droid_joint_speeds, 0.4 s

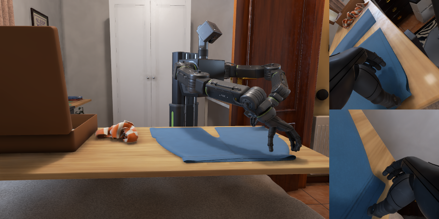R joints 78 35 -83 33 113 -49 -70, 712 -348 834, 21 -15 -97, 64 77 2, 66, tips 12 0 105, 18 79 105, 3 79 105, -10 79 102, -23 79 90. L joints 92 22 -111 85 133 -57 -80, 455 -3 829, -1 -1 -100, 56 83 -1, 65, tips 12 0 104, 18 -78 105, 3 -79 105, -11 -79 102, -23 -79 90. Torso joints 644. Base. Camera 1017 -1152 1090, -75 64 -15, 65 76 0

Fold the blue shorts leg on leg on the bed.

[-0.04, 0.04, 0.04, -0.02, 0.03, -0.01, -0.09, 0.19, 0.000, 0.000, 0.000, 0.000, 0.000, 0.000, 0.000, 0.000, 0.000, 0.000, 0.000, 0.000, 0.001, 0.002, 0.001, -0.03, -0.04, -0.01, 0.02, -0.03, 0.06, 0.05, 0.19, 0.000, 0.000, 0.000, 0.000, 0.000, 0.000, 0.000, 0.000, 0.000, 0.000, 0.000, 0.000, 0.000, 0.000, 0.000, 0.000, 0.000, 0.000, 0.000]
